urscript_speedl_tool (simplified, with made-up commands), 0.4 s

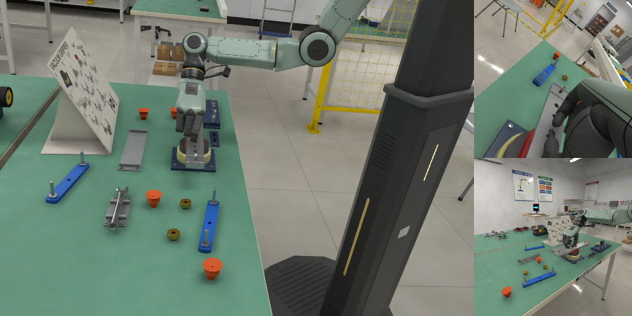R -62 543 1071, -1 100 -6, 2 -6 -100, 8, tips 22 37 129, 23 76 131, 8 52 89, -13 49 79. Base. Camera 1432, 6 48 87, 99 -11 0

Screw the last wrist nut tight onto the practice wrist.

speedl(in_tool([0.003, 0.002, 0.000, 0.00, 0.05, -1.17]), a=5)
rq_move(236)
set_thumb([0.000, 0.000, 0.000])
set_index([0.000, 0.000, 0.000])
set_middle([0.000, 0.000, 0.000])
set_ring([0.000, 0.000, 0.000])
set_base([0.000, 0.000, 0.000])
